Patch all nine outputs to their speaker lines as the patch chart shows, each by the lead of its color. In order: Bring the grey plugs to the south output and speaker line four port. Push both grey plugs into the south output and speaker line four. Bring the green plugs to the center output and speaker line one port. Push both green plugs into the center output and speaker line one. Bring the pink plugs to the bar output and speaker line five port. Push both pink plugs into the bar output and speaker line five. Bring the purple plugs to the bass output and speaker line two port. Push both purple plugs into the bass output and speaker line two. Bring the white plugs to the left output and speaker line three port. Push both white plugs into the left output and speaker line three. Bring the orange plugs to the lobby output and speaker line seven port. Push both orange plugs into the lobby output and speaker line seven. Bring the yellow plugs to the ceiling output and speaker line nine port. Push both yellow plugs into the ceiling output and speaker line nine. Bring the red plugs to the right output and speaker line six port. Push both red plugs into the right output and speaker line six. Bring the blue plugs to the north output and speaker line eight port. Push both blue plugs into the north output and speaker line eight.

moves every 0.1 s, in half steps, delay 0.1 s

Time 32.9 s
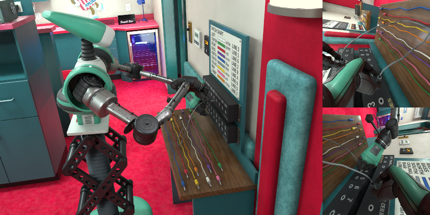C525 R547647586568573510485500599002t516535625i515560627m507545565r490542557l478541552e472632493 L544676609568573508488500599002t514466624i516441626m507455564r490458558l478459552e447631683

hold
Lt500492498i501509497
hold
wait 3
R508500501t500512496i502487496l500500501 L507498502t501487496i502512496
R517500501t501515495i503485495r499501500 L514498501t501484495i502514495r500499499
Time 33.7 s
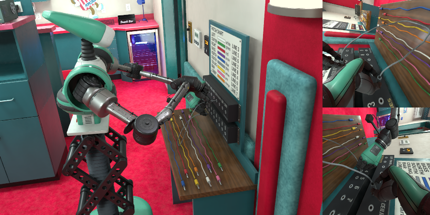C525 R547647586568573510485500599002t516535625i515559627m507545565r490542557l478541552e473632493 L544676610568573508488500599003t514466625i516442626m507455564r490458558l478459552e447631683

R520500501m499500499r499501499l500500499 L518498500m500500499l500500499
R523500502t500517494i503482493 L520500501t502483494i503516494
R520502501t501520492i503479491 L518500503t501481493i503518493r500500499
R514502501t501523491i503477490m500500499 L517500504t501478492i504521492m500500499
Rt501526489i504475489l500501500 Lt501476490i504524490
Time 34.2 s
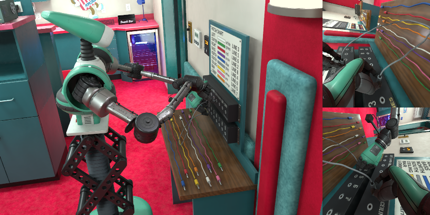C525 R550647586567573510484500599000t517536624i517559626m506545564r490543556l478541551e474631495 L547676610568573508488500599002t515465624i516443626m507455564r490457557l478459551e449631681

Rt500520492i501480492 Lt501480493i503519493
Rt500507498i500493498l501500500 Lt500494498i498508497
Rt500499500i502501500m500500501l500499500 Lt500501500i498500499m500500501
Rt500499500i501502500 Lt500502500i497499499
Rt499498500i500502500 Lt500502500i499498500
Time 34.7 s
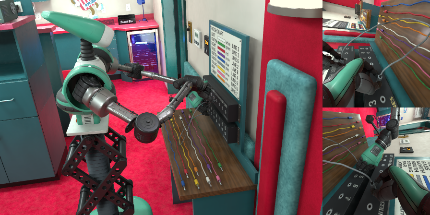C525 R551647586567573510485500599002t517535625i517560626m506545563r489543556l478541551e474631495 L547676610568573508488500599003t516466624i517441626m507455563r490457556l478459551e449631681

Rt499498500i500502500 Lt500502500i499498500
Rt500494500i500505500m500500501r500499501l501500501 Lt500505500i498494500m500500501r500501502l500501501
Rt499495500i499504499m500498504r500500503l501498503 Lm500501505r500503503l500501504
Rt499497500i499502499m500498505r500498506l501499505 Lt500502500i499497499m500500504r500502506l500501503
Rm500498505r500499503l501499503 Lm500501507r500500504l501501506
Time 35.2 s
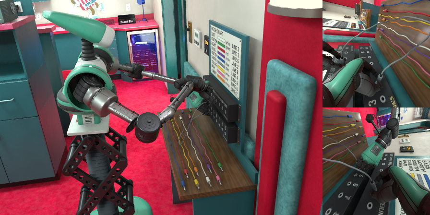C525 R552647586568573510485500599010t516529625i517565626m506543566r490542558l478540553e474631495 L548676610568573508488500599011t515472624i515435626m507456567r490459559l478460554e449631681

R500500500502500499500i499499500m500499504r501497504l501500502 L500500500500500497500r500500503
R493502498502500490500m500500502r501498503l500500502 L494502500502500490500m500501504r500500502
R485504497501502483500t499500500m500500502r500499504l500500502 L489504499503498482500m499500502r500500502
R480506499503504479500m500500502 L485506497502498477500m499500502r500500502l500500501
R482504500503502479500l500500502 L485504497502498477500r500500502
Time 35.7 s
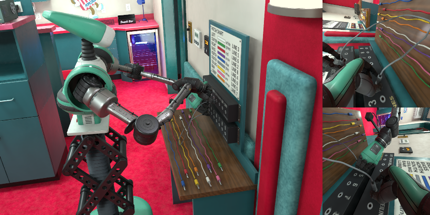C525 R550648586573567510486500599009t515529625i515565626m506542571r490539565l478539557e471634492 L547676610574566510487499599010t515471624i515435625m506457573r490460564l479460559e446634682

R489504499501500486500m500501502r500501501 L490504498r500500502
hold
Rl501500501
Rm500501501 L500500500
hold
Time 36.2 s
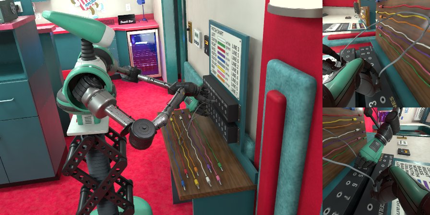C525 R548648586579561511486500599010t515529625i515564626m506543573r490540566l478539559e469635490 L546677610579561511487500599010t515471624i515435625m506457574r490460566l478461559e443636682

L500500500
Rt500503500i500497500 L501502502t500497500i500502500
Rt500506500i500494500 Lt500495500i501504500
hold
Rt500505500i501494500 Lt499495500i500504500
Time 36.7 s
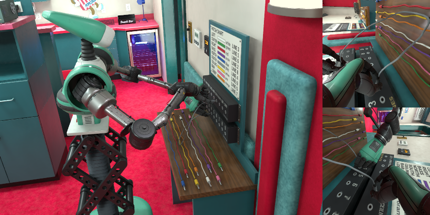C525 R548648586579561511486501599004t515532625i515561626m506543574r490540566l479539559e469635490 L546677610579561511487500599006t515468624i516438625m506457574r490460566l478461559e444636682

Rt500501499i500498499 Lt500495500i500504500
Rt501511496i502488496m500500499r500500499l500500499 Lt500501500i500504500
Rt502522492i504479491m500500497r500500497l500500497 Lt500495498i500505498
Rt503529488i505473487 Lt501484494i502515494m500500498r500500498l501500498
Rt503527488m500500497r500500497 Lt503473489i504522490m501500497r500500497
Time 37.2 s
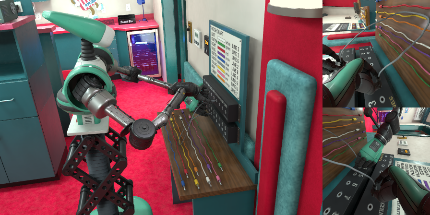C525 R548648586579561511486501599000t515535624i518558626m506543572r490540564l479540557e469635490 L546677610579561511487500599003t515466624i516441625m506457574r490460566l478461559e444636682

Ri502472486m500500497r500500497l501501498 Lt503471488i505524489l501500497
Rt504526489m500500497l501501498 Li504525488m500500497r500500497
R506498500500502500500m500500497r500500497l501501498 L503498500t503474488m500500497r500500497l501500498
R511498501m500500497r500500497l500500498 L510498502t503477491i504521491m500500497l500500498
R516498500 L514498504t502481493i502518493m500500497r500500497l500500498
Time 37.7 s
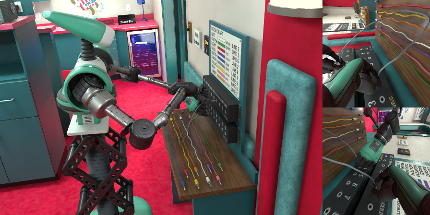C525 R549648586579561510487501599000t515536624i518558626m507543568r490540560l479541554e469635491 L546677610579561511487500599000t516463624i518441625m506456569r490460561l479460556e444636682

R520500499t504526489i503473487m500500497r500501497l500500498 L518500506t502479492i502520491m500500497l500500498
R526500499 L521500506t502477490i502523489m500500497r500499497l500499498e511490498
R528500499 L524500506t501474488i501526487m500500497l500499498e511490498
R530500498500502500500m500501498r500501499l500501499 L524502506r500499498l500499498e510492496
R528502499 L526500506i503525488m500499498r500499498e509494495
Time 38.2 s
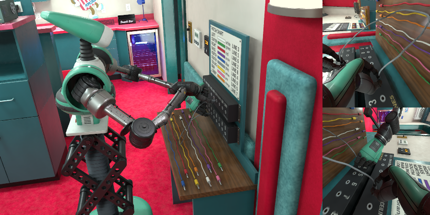C525 R550648586579561510487501599000t517536624i517558625m507544564r490541557l479541552e470635492 L547677610579561510487500599000t518463624i517441625m507456565r490459558l478459552e446634682

R524502498 L525500508t501474489l500499499e509494495
R520500499m500501499r499501499 L521500506502498499500e507496496
R519500497 Lr499498499
hold
R513502500 L508500503
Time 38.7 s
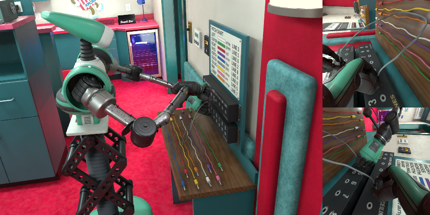C525 R552648586578562510487500599001t517536624i517558625m507545562r490542556l478542551e471635493 L549677610579561511487499599000t517464624i516442625m507455563r490457556l478458551e447634681

R506502500 L503500500
R503502500 L500500500
R502502499 L497500500
R504500499 L500500500
R507500499 L503500500t500480492i503518493m500499499
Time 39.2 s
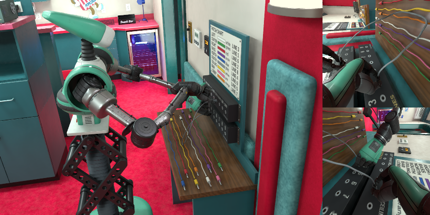C525 R551648586578561510487500599001t516536624i517558625m507545562r490542556l478542551e470635492 L549677610579560511486499599000t516464624i516442625m507455563r490457556l478458551e446634682

Lt500488496i502510497
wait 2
R506500500 L503500500t499488496
hold
L506500500
hold
Lt499486495i501512495
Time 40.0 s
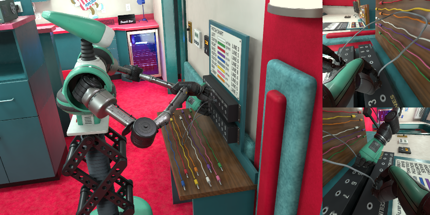C525 R551648586578561510487500599001t516536624i517558625m507545562r490542556l478542551e470635492 L549677610579560511486499599002t516465624i516441625m507454562r490457556l478458551e446634681

Lt500483494i502515494
Lt500481493i503518493
Rt503520492i503479491 Lt500484495i502514495
Rt501507498i501493498 Lt500495499i501505499
Rt500499500i500501500 Lt500501500i499499500
Rt500499500i499501500 Lt500501500i500498500
Rt499499500i499502500 Lt500502500
Rt500498500i500502500 Lt500502500i500498500
Rt499495500i499505500m500500502r500499501l500499501 Lt500504500i500496500
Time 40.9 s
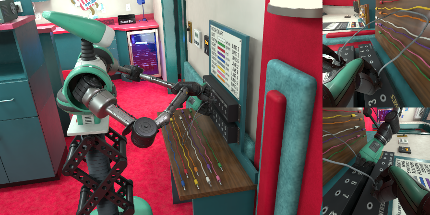C525 R552648586579561510488500599005t516533624i516561626m507545562r490542556l478542551e471635492 L550677610579560511486499599006t516467625i516439625m507454562r490457556l478458551e447634681

Rt500494500i499506500m500497504r500497503l500499504
Rt500496500i499504500m500500505r500498506l500499503 Lt499504500i499498500m500500502r500501502l500501501
Rt500498500m500499507l501499505 Li499499501m500502507r500502506l501502505
R500500500m500500506l501499504 Lm500501507r500502504l500501504
Rm500501504r500500502l501499504 Li500499500r500501507l501502504
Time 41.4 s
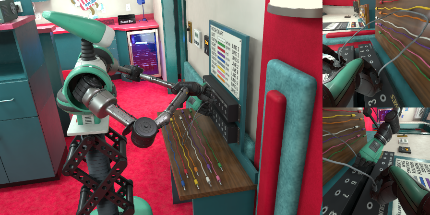C525 R552648586579561510488500599012t516528624i516566626m507544570r490540562l478540557e471635492 L550677610579560511486499599012t516472625i515435626m507456568r490459560l478460555e447634681

Rm500500502r500500502 Lm500500502r500501505l501502503
R496494498m500500502r500500502 L496496501m500500502r500501505l501501503
R490488498r500500502l500500501 L492490499m500500502r500500502
R479480497m499500502r500500502 L482478497m500500502r500500501l500500501
R466474498 L472466495m499500502l500500501
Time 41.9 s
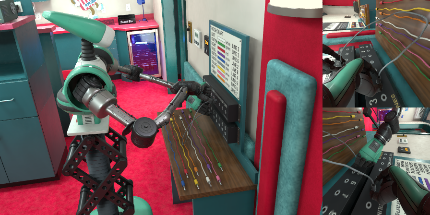C525 R550646586579561510488500599012t515528624i516566626m506544573r490540565l478539559e470635491 L548675610579560511486499599012t516472625i515434625m507456571r490460566l479461558e446634682

R447468493m500500501e489488472 L455454494m499500502
R431468488500502500500 L441444493m500500502
R428476481501508502500 L430434492m500500502
R435486471500514503500 L421432491
R456500459500522503500 L424436494500496500500
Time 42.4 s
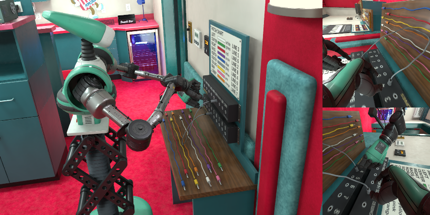C525 R534639581579561506493500600012t515528624i516566626m507544574r490540566l478539560e465633483 L532659608579560511486499599012t516472625i515434625m506456574r490460566l478461559e438631690

R475512450501528504500 L432442501500492500500
R492520441501534504500 L448458516498486501500
R500522439501538504500 L464476531498480504500
R503524439501538504500 L480492547498472504500
R505524438501538504500 L490502556498466504500
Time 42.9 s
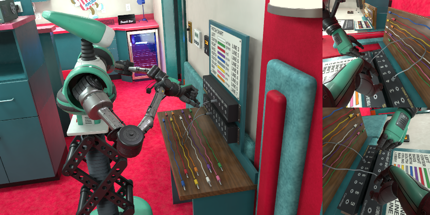C525 R531644565574564483524499597012t515528624i516566626m507544574r490540566l478539560e457635476 L519650614576561522471500596012t516472625i515434625m506456574r490460566l478461559e431629695

R503524436501538504500 L495508562498462504500
R503524436501538504500 L497510564498462504500
R503524436501538504500 L500510564498462504500
R503524436500538503500 L498510562498462504500
R505524438500538503500 L498510562498462504500
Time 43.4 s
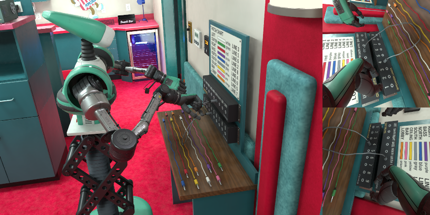C525 R531651547562568460556499583012t515528624i516566626m507544574r490540566l478539560e452636473 L518653632562565545440501580012t516472625i515434625m506456574r490460566l478461559e425629697

R505526438501538504500 L498510562498464504500
R508532442501538504500 L500510564497464503500
R512540450500538503500 L500510564497462503500
R518556463500538503500 L498514565498462504500
R525570473500538503500 L502516567498464504500e498496501
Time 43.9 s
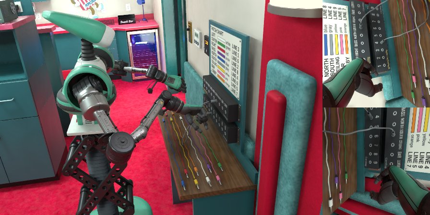C525 R533662532542570442581500558012t515528624i516566626m507544574r490540566l478539560e450640475 L516656650541568561417501555012t516472625i515434625m506456574r490460566l478461559e423629698

R531584484498538501500 L505528567500464503500e498498501
R535590491499538498500 L509540569500466503500
R536590498499536498500 L513556570500468503500
R537584503500532500500 L517566575500468500500
R541574507500526500500 L518574577502470499500
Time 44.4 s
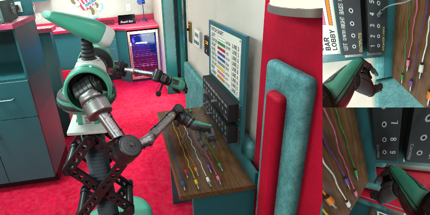C525 R542685529519570431596501528012t515528624i516566626m507544574r490540566l478539560e454651490 L519668669519569570404500527012t516472625i515434625m506456574r490460566l478461559e422631698

R542566512500522500500e531514563 L519576574500470500500
R539556514499518498500 L521578564500470500500
R536546514500514497500 L526578552500472500500
R526532512502510499500 L532576534502472499500
R515518508 L537570518502474499500
